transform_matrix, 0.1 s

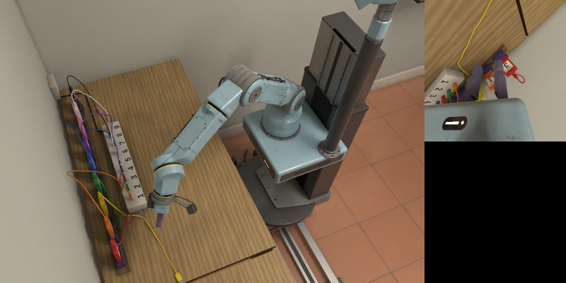R 669 314 162, 33 32 -89, 36 83 43, 24. Base. Camera 727 872 1303, -23 -55 -80, -93 38 0
matrix: -0.874 0.357 0.330 0.669 0.459 0.829 0.319 0.314 -0.160 0.430 -0.888 0.162; gripper: 0.024
base: 0.000 0.000 0.000

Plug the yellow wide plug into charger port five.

matrix: -0.968 0.041 0.248 0.667 0.122 0.941 0.317 0.337 -0.220 0.337 -0.915 0.154
